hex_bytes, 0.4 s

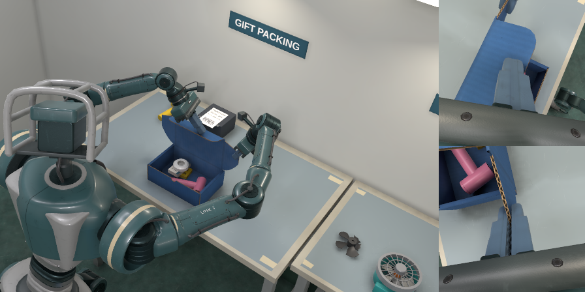R 160 1134 1286, -37 89 28, 58 -1 81, 3. L 33 1055 1313, 59 78 -22, -35 0 -94, 0. Base. Camera 1312, 6 65 76, 100 -9 0

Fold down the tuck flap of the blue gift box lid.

800800800800800800FFE6D37B7997800800800FFF800800800
